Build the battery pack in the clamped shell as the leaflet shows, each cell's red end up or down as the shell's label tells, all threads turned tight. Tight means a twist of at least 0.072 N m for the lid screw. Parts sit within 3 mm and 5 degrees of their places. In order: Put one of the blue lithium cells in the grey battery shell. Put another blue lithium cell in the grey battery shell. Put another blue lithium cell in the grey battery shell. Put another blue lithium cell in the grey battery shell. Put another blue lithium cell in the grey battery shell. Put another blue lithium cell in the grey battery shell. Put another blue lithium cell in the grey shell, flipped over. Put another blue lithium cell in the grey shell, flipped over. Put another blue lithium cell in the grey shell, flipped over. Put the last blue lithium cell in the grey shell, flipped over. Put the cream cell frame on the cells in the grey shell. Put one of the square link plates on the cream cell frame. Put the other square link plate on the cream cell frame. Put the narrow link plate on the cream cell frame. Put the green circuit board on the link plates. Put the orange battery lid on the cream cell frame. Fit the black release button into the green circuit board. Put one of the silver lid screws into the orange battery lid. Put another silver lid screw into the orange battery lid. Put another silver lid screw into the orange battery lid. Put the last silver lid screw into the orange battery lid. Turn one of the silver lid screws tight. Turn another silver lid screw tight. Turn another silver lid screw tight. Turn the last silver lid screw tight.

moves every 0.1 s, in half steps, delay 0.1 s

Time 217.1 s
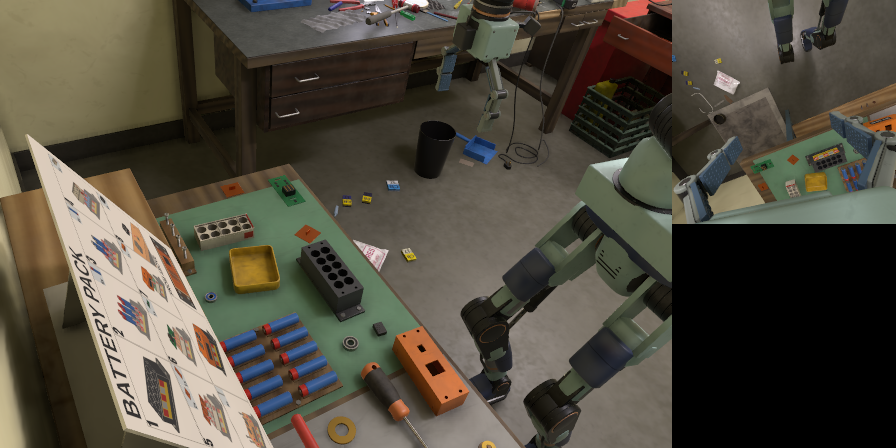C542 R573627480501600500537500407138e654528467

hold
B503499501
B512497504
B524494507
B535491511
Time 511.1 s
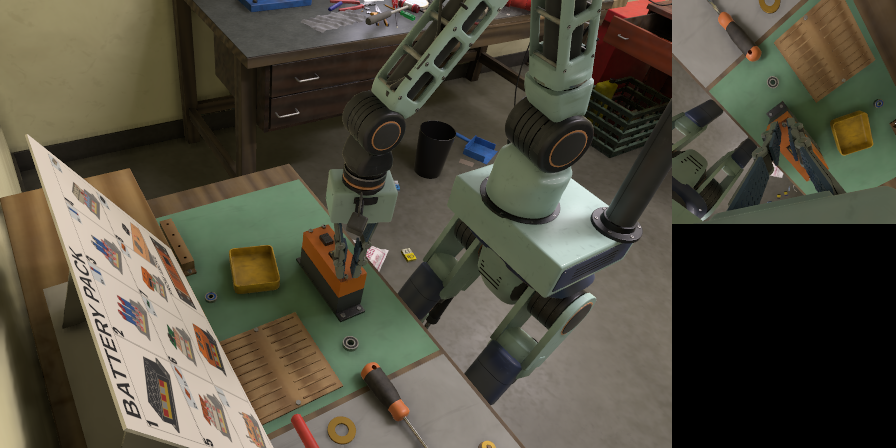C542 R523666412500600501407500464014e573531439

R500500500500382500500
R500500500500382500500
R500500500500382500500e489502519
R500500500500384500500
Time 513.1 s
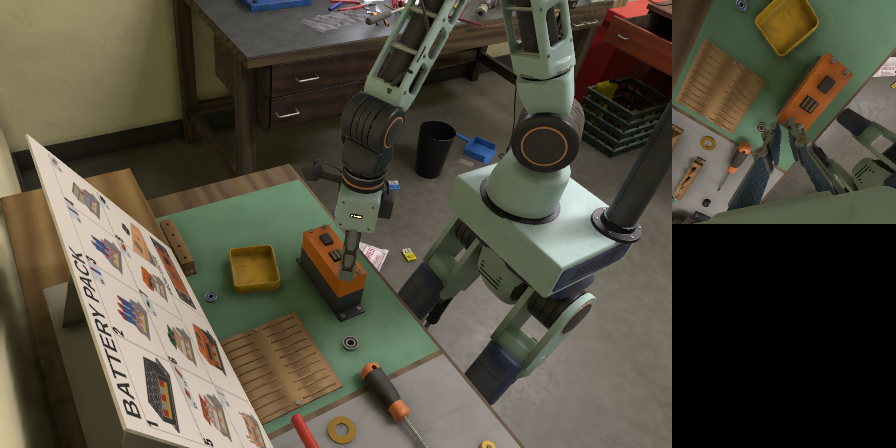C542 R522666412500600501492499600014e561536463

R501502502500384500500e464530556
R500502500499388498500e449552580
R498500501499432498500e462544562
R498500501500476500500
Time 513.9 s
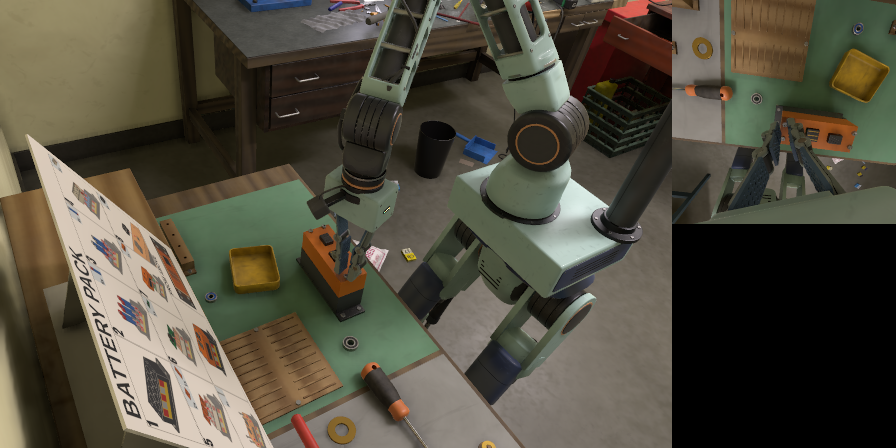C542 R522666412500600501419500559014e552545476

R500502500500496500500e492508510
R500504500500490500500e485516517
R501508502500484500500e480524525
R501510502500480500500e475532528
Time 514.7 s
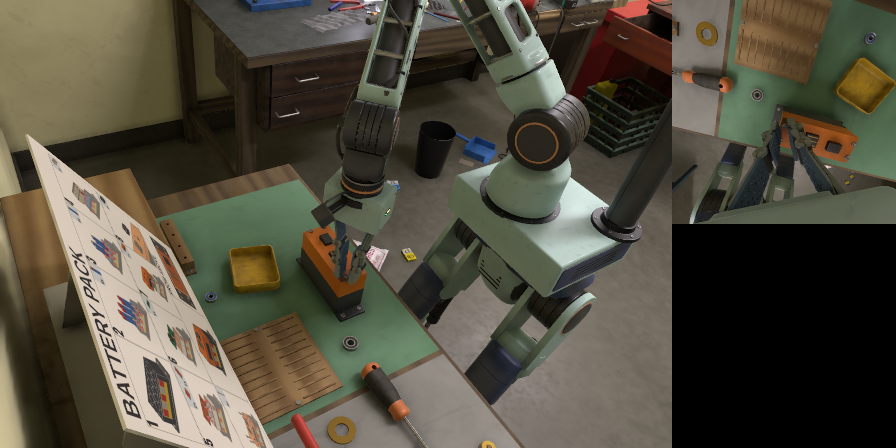C542 R522669413500600501412500547010e546553483

hold
R502500499500508500500
R502500499500548500500
R502500499500590500500
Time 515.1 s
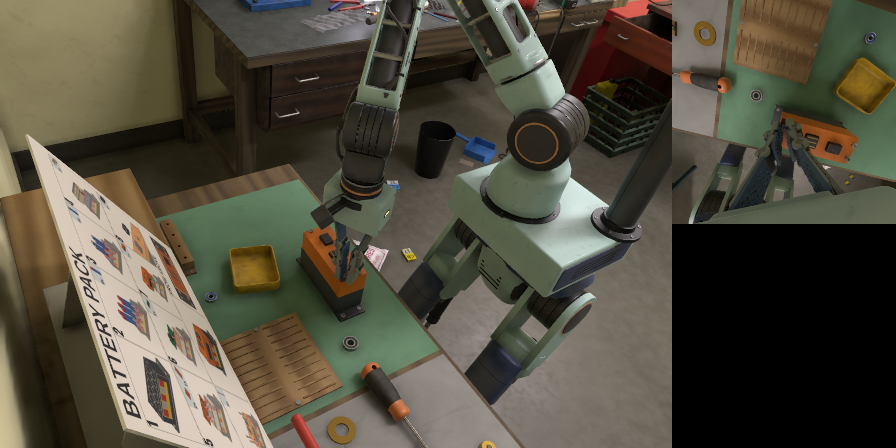C542 R522669413500600501415500553008e547551481

R502500499500610500500
R501500497500614500500
R501500497500614500500
R501500497502614499500
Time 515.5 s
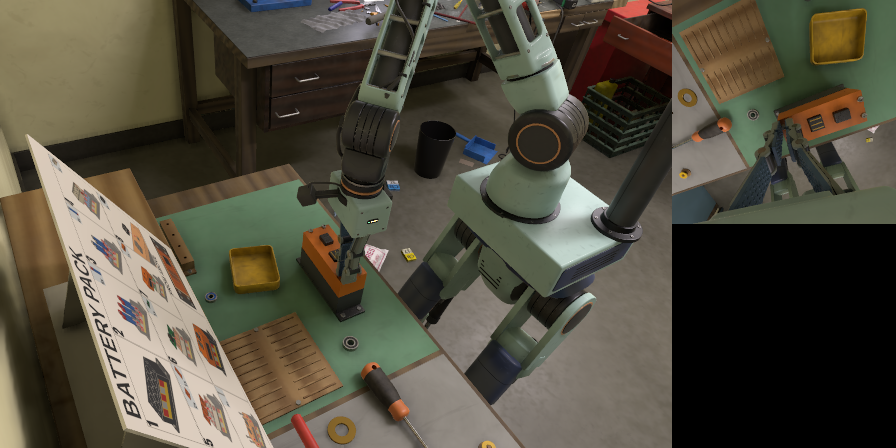C542 R522670413500600501479500598008e553542471

R501500497502614499500
R502500499500612500500
R502500499501614502500e525480461
R502500499501614502500
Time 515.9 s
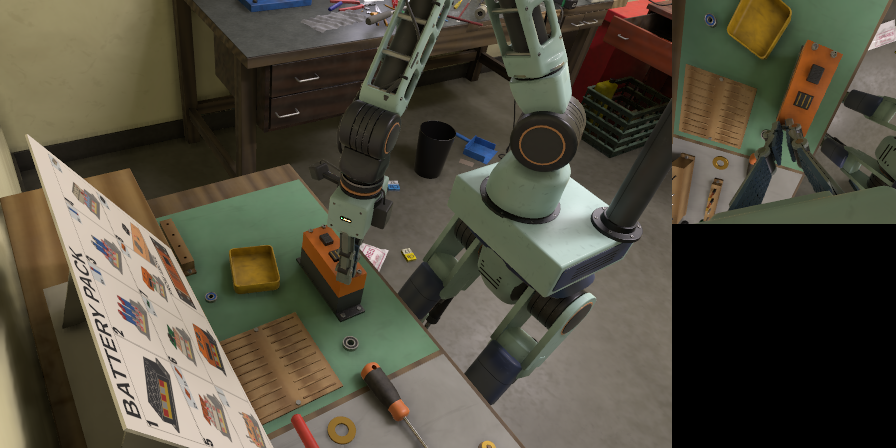C542 R522670413500600500559499581008e559537462

R502500499500614500500
R500500500500612500500
R500500500502612499500
R500500500502612499500
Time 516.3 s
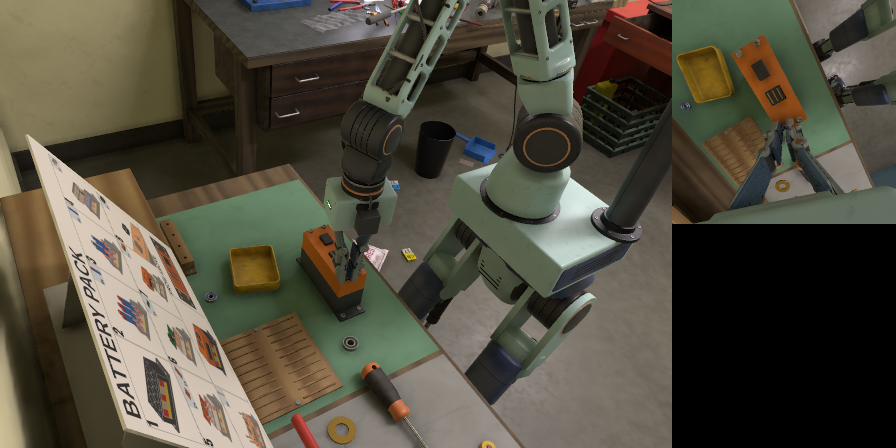C542 R522670413500600501600500508008e563534454

R502500499500612500500
R502500499500612500500
R502500499500612500500
R500500500500614500500e508498483
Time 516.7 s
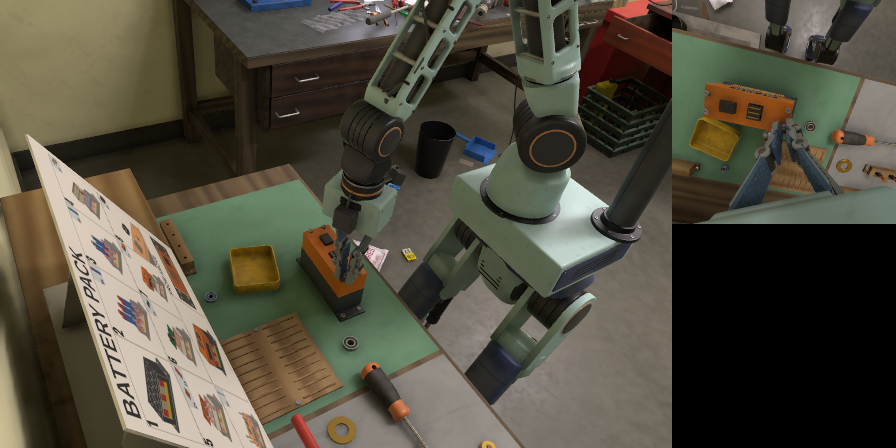C542 R522670413500600501572501431008e566533448

R502500499500612500500
R502500499500614500500
R502500499500614500500
R502500499500614500500
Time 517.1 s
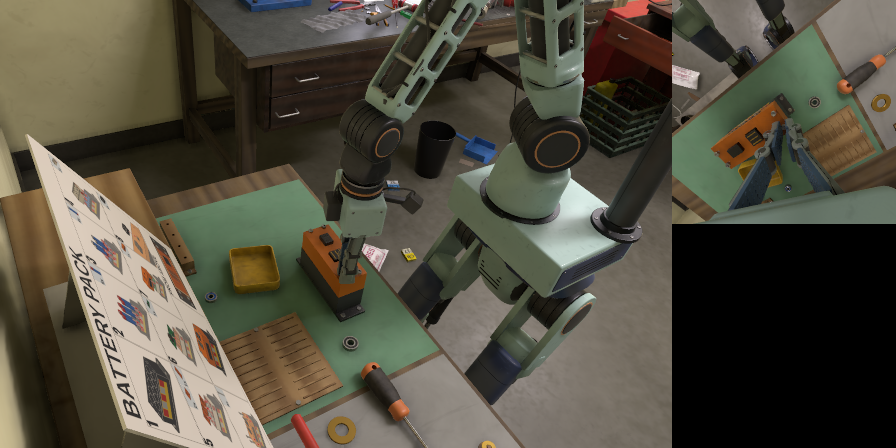C542 R522670413500600501496501400008e568532444

R502500499500612500500
R502500499500610500500
R502500499500612500500
R502500499500612500500e505498490
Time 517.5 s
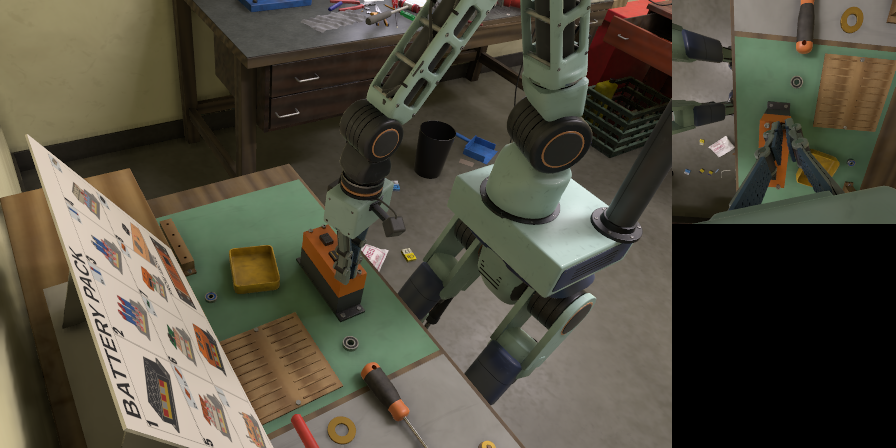C542 R522669413500600501423501436008e570532440

R502500499500612500500
R500500500500612500500
R500500500500612500500
R500500500501612502500
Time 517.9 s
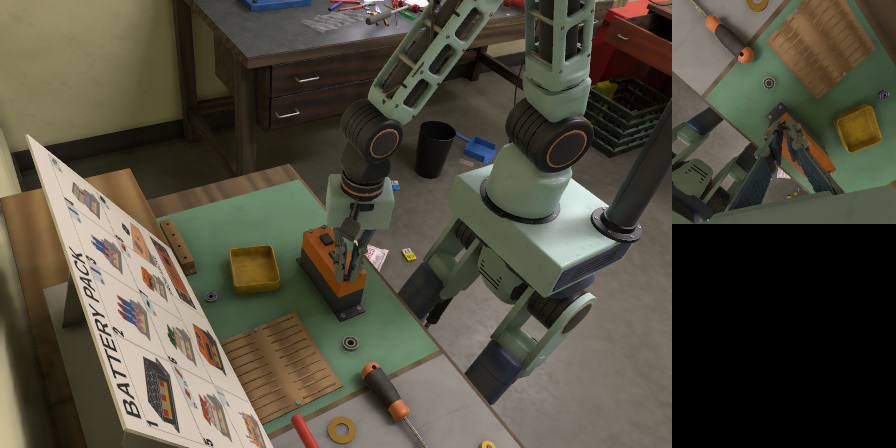C542 R523669413501600501401500516008e571532437

R500500500501614502500
R500500500500604500500
R500500500500566500500
R500500500500522500500
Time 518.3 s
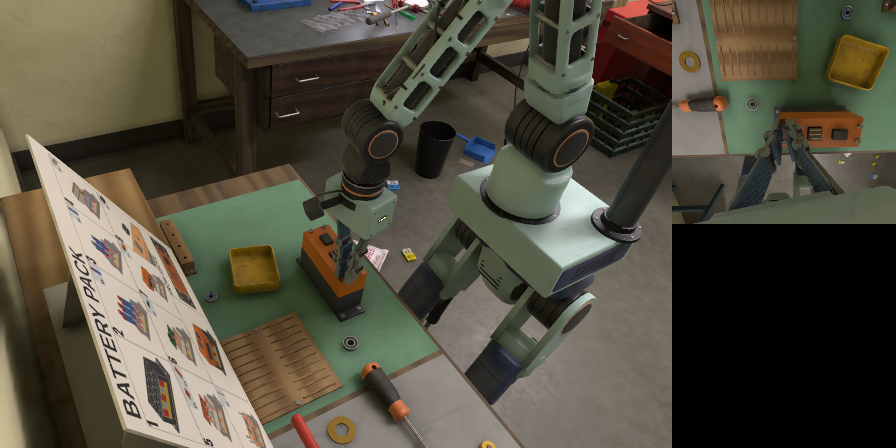C542 R523670413501600501441500581008e573532434

hold
hold
R500500500500500500510
R500500500500500500505
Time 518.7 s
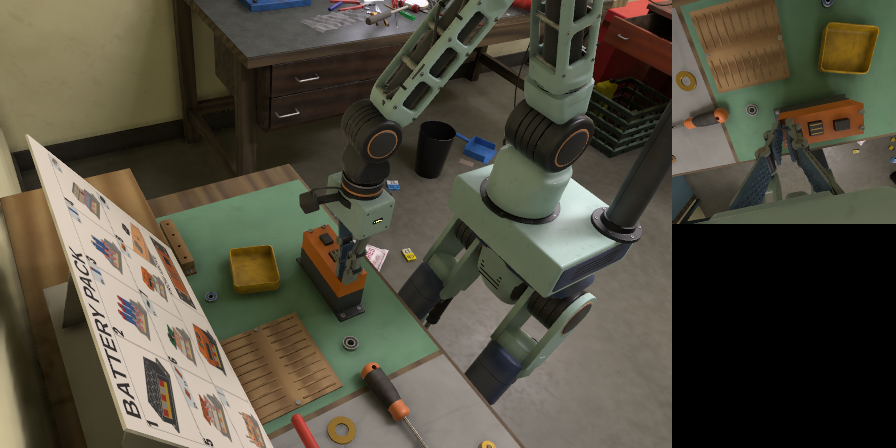C542 R523669412501600501445500583009e573532434

hold
hold
R500496500
R500484500
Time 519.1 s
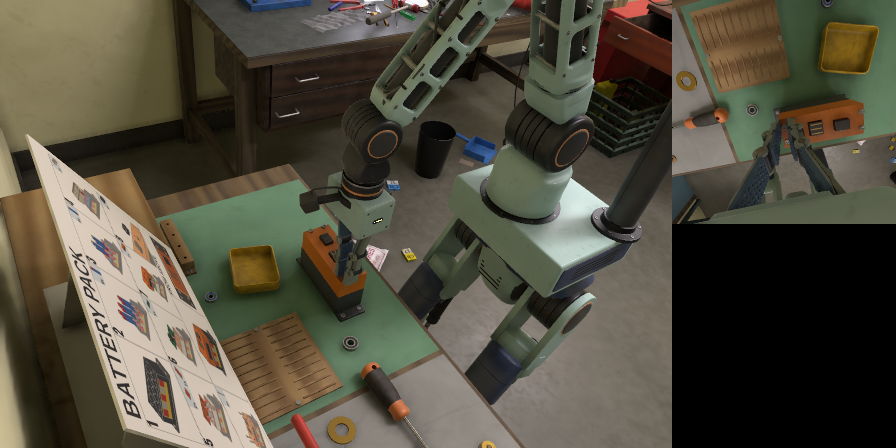C542 R523669412501600501445500583013e573532434

R500480500500474500500
R500490500500426500500
R500498500500392500500
R500500500500384500500e491500520
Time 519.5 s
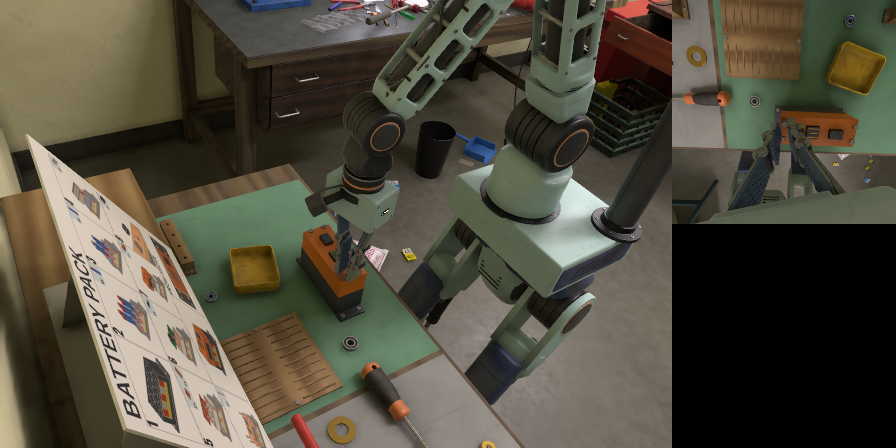C542 R523667412500600501419500558013e575531436

R500500500500382500500
R498500501500380500500
R500500500502382499500
R500500500502380499500
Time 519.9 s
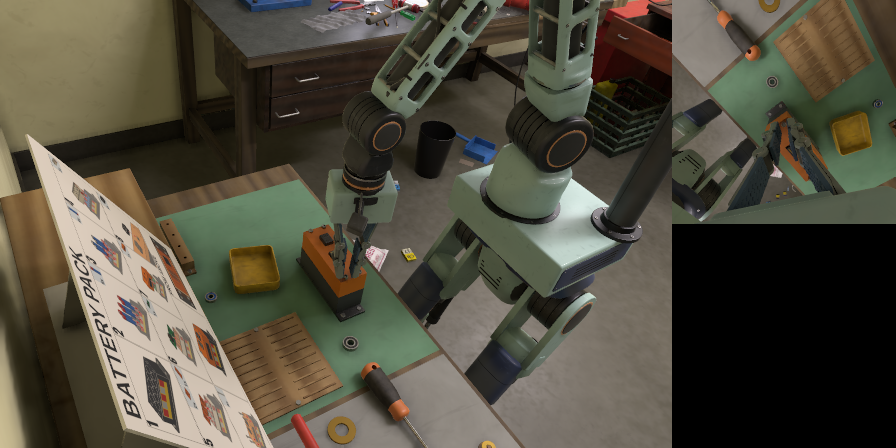C542 R523667413500600501407500464013e573531440

R500500500499380498500
R500500500499384498500
R500500500500380500500
R500500500500382500500
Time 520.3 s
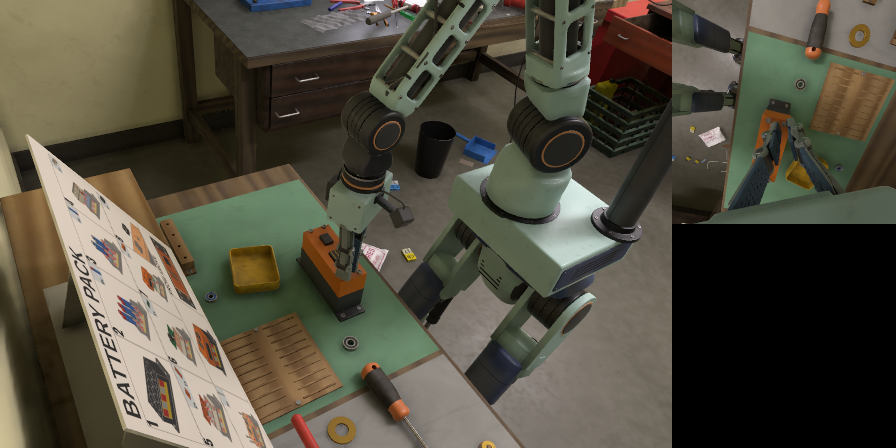C542 R522667413500600501469501405013e571531443

R500500500500380500500
R500500500500384500500
R500500500500382500500
R500500500500382500500e488504522
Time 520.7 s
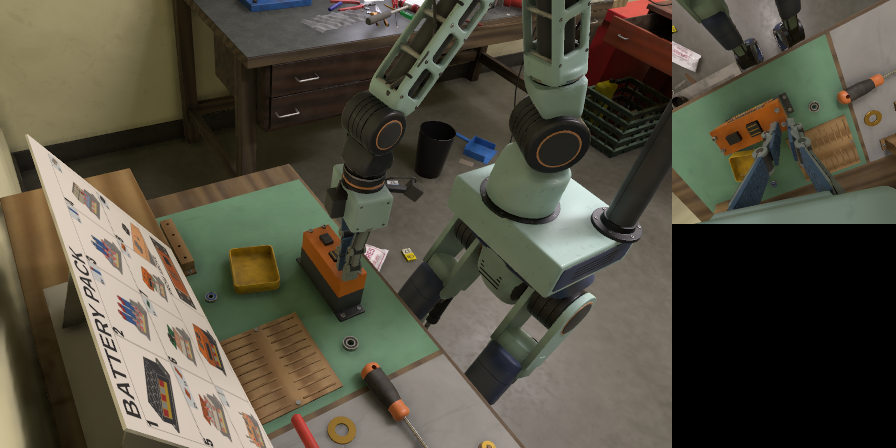C542 R523666413500600501555500416013e570531446

R500500500500380500500
R500498500500382500500
R499498498500382500500
R500500500500382500500
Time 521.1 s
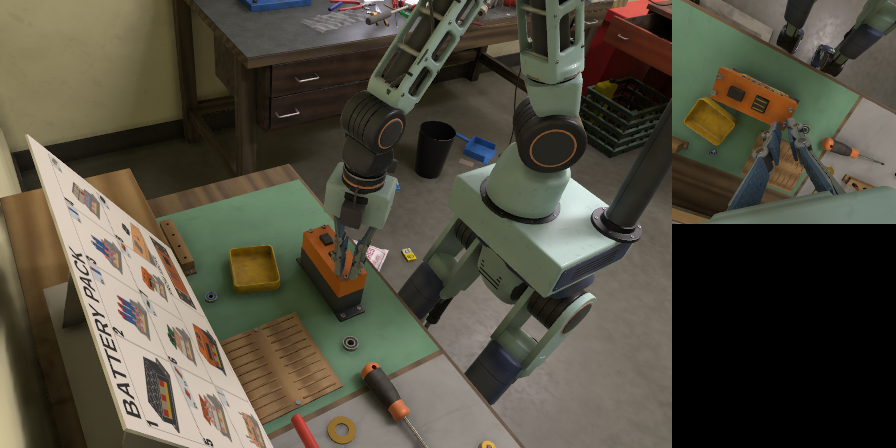C542 R522666412500600501600500490013e568532450

R500500500500382500500
R500500500500384500500
R500500500500380500500e481512533
R500500500500382500500
